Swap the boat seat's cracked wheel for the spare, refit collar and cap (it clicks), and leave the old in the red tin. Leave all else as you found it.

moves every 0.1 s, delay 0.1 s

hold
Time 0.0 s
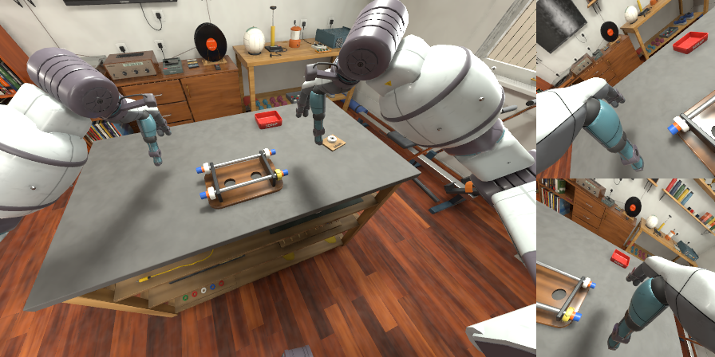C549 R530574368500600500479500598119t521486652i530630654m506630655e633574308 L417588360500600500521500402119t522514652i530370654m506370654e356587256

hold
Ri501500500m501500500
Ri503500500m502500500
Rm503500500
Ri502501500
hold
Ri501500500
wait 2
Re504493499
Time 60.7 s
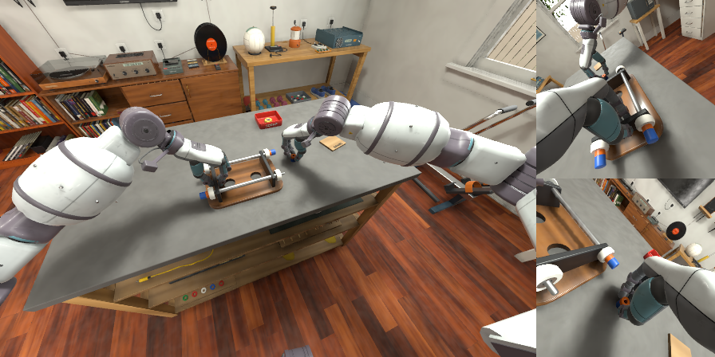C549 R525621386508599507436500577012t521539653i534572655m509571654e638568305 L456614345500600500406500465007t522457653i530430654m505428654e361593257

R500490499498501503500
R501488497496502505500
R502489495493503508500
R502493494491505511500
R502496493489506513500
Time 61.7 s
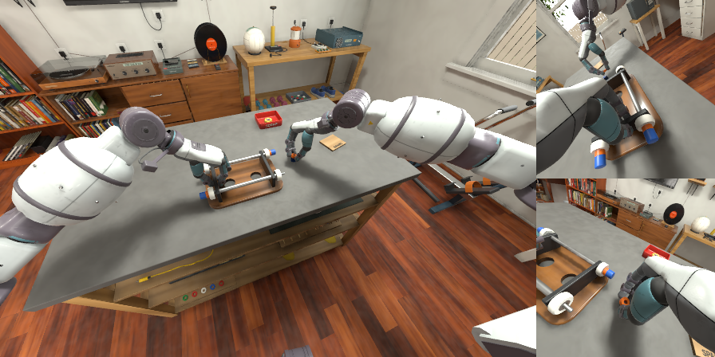C549 R525614379473594481447502585012t521539653i534572655m509571654e646566297 L456614345500600500406500465007t522457653i530430654m505428654e361593257

R502500491488506513500
R502500491489506514500
R502502491489506514500
R502502491489506514500e509499487
R502501491488506513500
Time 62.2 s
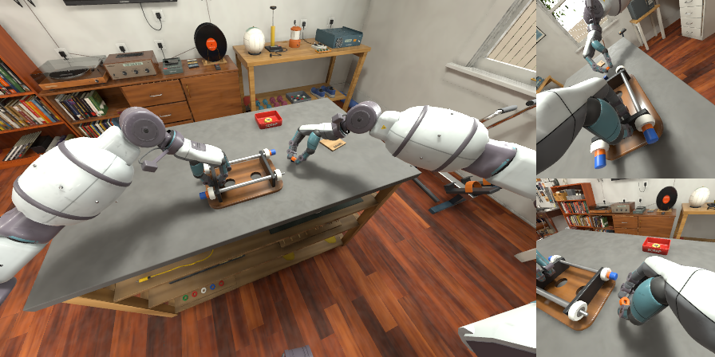C549 R525614374449579467456508589012t521539653i534572655m509571654e651567290 L456614345500600500406500465007t522457653i530430654m505428654e361593257

R502501491488506513500
R501502490489506514500
R501503490489506514500
R502503490488506514500
R501503490488506514500
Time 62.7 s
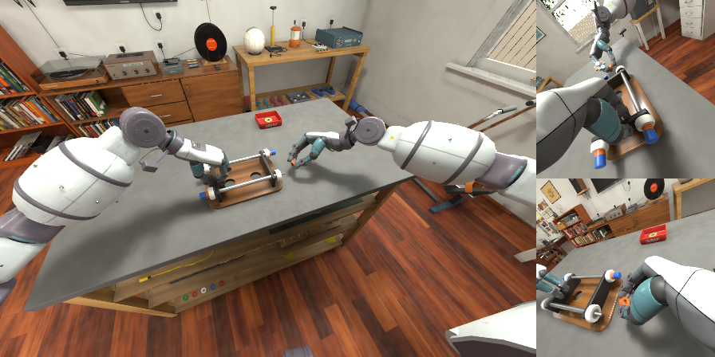C549 R525614368427556460462517591012t521539653i534572655m509571654e654569283 L456615345500600500406500465007t522457653i530430654m505428654e361593257

R501504490489506513500
R501504490489506513500
R501505489489506514500
R500506489489506514500
R498505490490505512500
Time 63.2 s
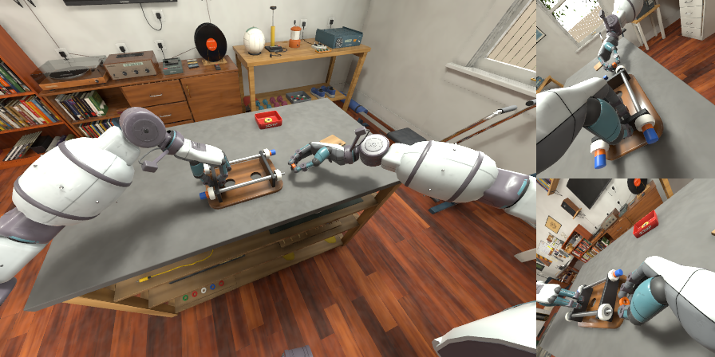C549 R525615362412527460467527590012t521539653i534572655m509571654e657574276 L456615345500600500406500465007t522457653i530430654m505428654e361593257

R494503491492504509500
R490502492495503506500e498514493
R488501493497501503500e497513496
R489500495e497507500
R493499497500500501500t502510498i498493498e498502502
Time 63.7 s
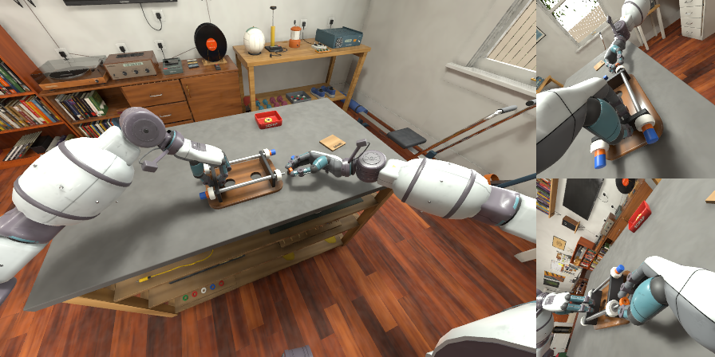C549 R520615358408512463468533589012t521539653i534572655m509571654e656580273 L456615345500600500406500465007t522457653i530430654m505428654e361593257

R496500499e499501501
Re500501500
R500500500
hold
hold
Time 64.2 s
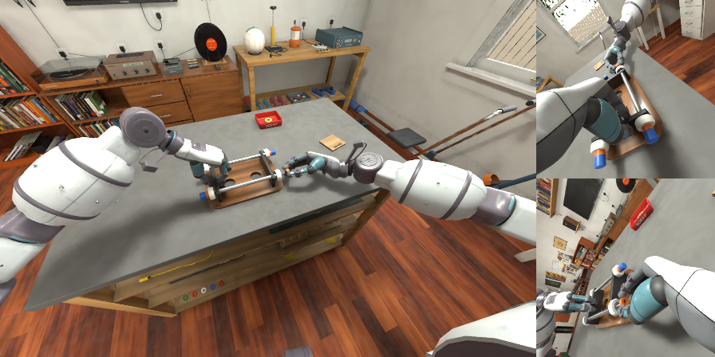C549 R519615358408511463468533589012t521539653i534572655m509571654e655580273 L456615345500600500406500465007t522457653i530430654m505428654e361593257

R499500499
R498501498
R496500498
R496500498
R496500498
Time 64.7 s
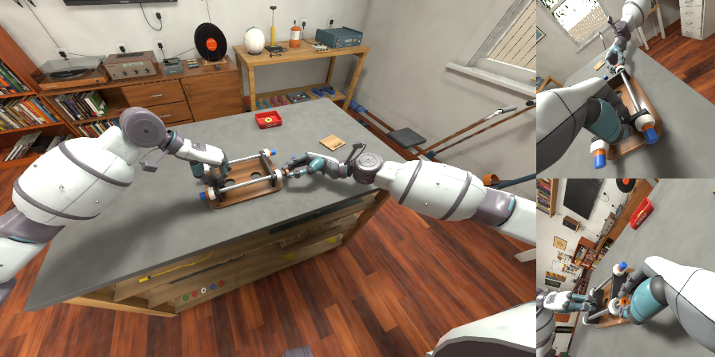C549 R518615357408511463468532589012t521539653i534572655m509571654e655580274 L456615345500600500406499465007t522457653i530430654m505428654e361593257

R496500498
R495500498
R495500498
R496500499
R497500499
